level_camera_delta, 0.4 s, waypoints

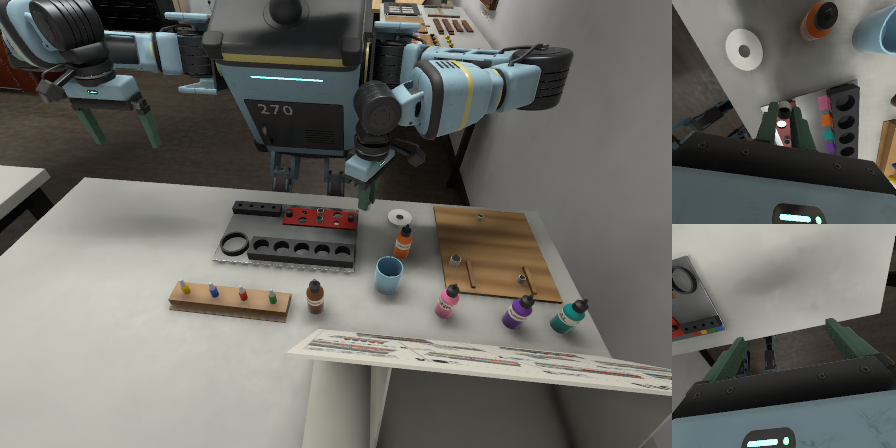R -424 354 588, 0 100 0, -100 0 10, 110. L 75 456 522, 1 100 -1, -58 0 -81, 19. Base. Camera 543, 1 71 70, 100 -2 0

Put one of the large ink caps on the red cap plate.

R500500500 L400512512500500501481
